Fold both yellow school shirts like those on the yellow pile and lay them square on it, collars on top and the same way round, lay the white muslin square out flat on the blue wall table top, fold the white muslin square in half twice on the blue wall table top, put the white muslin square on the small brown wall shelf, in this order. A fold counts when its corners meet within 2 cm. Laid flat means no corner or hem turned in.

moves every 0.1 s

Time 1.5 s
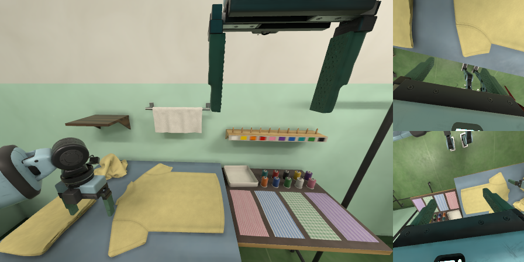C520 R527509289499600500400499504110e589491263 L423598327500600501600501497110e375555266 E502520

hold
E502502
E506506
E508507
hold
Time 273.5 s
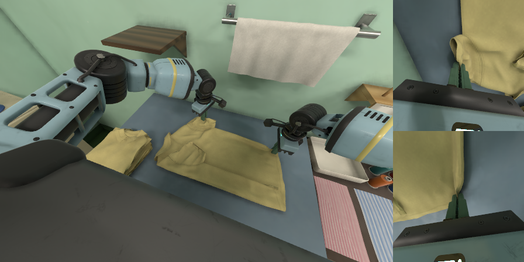C551 R591628321501600503533497594002e623549254 L514621366504599510435510424003e448542324 E520552

R500494496502500499500 L496485490504496498500
R499495496502500499500 L496486489504495498500
R498495497504500499500 L496486489504494498500
R498494496505500499500 L496485488504494497500
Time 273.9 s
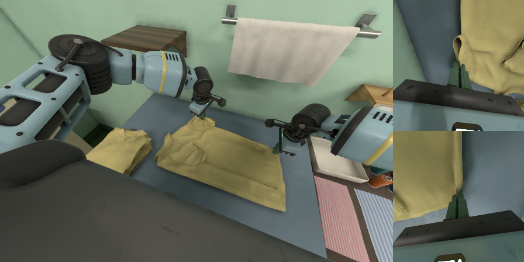C551 R590625320503600508533492594002e625548252 L513614361506598517442518421003e441536324 E520552

R499494495505500498500 L496484487504494497500
R498495494504500498500 L495486485503493497500
R498497494504500498500e505494494 L495488485503493497500
R499498494505500498500 L494490485504494497500
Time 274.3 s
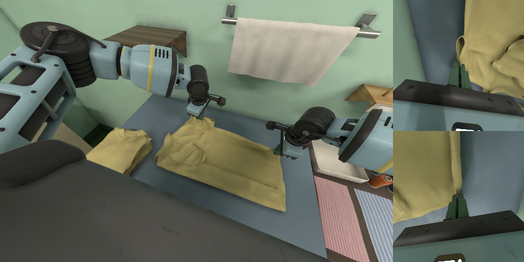C551 R589623317505599515533485593002e628545249 L511608355509597524451525417003e435531323 E520552

R498498493505500499500 L494493484504494497500e489489497
R498499493506500498500 L494495482505493496500
R498500493507500497500 L493497480505492495500
R498501492508500497500 L492499479505492495500
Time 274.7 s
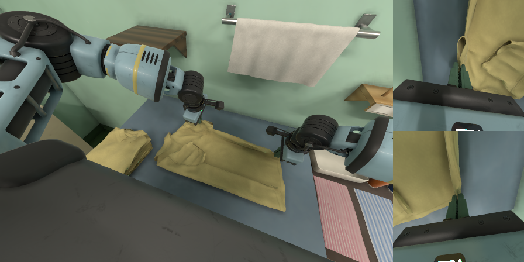C551 R589622314509597524532475591002e630545245 L508606347512594532462534414003e429527322 E520552

R498499492508500497500 L492499479506492495500
R498500492508500497500 L493499479506492494500
R498500492508500497500 L493499480506492494500
R497500493507500498500 L493501482505492495500e497500499
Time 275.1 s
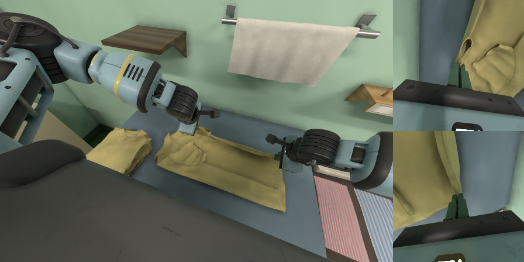C551 R588622311513593535531462587002e633546241 L505605338516589542475545414003e424528321 E520552

R498500494506500498500 L493503482503493496500
R499502494506500498500 L494505483502494496500
R498504494506500498500 L494508483502494496500
R498503495506500498500 L494509484502495496500
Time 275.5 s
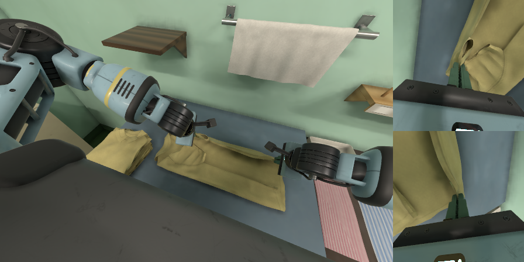C551 R587623308515589544530454583002e634548239 L502608331517586548487550415003e424530322 E520552

R499502496505500498500 L494510485502495496500
R499503496505500498500 L495510487503494496500
R499503496505500498500 L496511487503494496500
R498503495505500498500 L496511488502496496500
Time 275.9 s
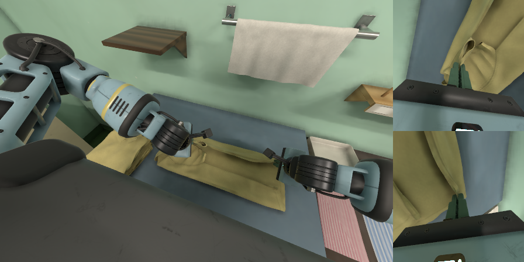C551 R586624306518584551528446580002e635551237 L500612325519583553497554416003e424536322 E520552

R498503495505500499500 L496510489502497497500
R498503496504500499500 L495510490502497497500
R499503497504500499500 L496511490502497497500e504511502
R499504497504500499500e500503501 L497512491502497497500
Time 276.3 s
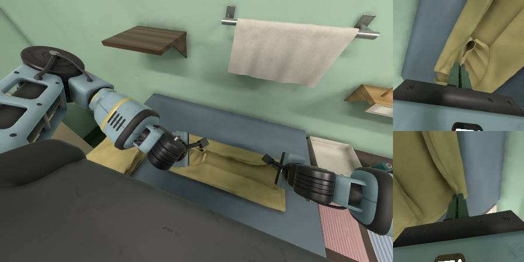C551 R585625305519581556527441576002e635553235 L498616320520580556504557418003e425541323 E520552

R499504496503500498500e500502501 L497512491502497498500
R499502497504500498500e499504500 L497511492502498498500
R499504497504501499500 L498512494502498498500
L498508496501498498500
